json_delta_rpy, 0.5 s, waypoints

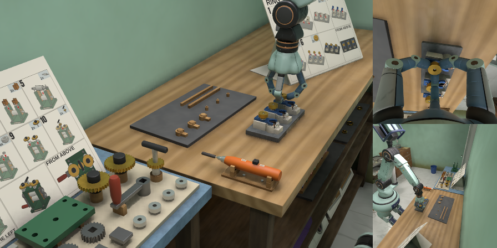R 391 -19 48, 1 0 -100, -92 39 -1, 21, tips 0 -19 132, 16 9 132, -15 9 132. Base. Camera -14 1125 584, 48 -75 -46, -85 -53 -2

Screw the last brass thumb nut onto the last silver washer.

{"arm": {"position": {"x": -0.2, "y": -0.1, "z": 1.1}, "rotation": {"roll": 0.5, "pitch": 0.4, "yaw": -52.0}, "grip": 0.04, "thumb": {"thumb_x": 0.0, "thumb_y": 5.5, "thumb_z": -2.5}, "index": {"index_x": -7.3, "index_y": -4.4, "index_z": -4.5}, "middle": {"middle_x": 6.7, "middle_y": -4.7, "middle_z": -4.5}}, "base": {"forward": 0.0, "left": 0.1, "turn_left": 0.0}}
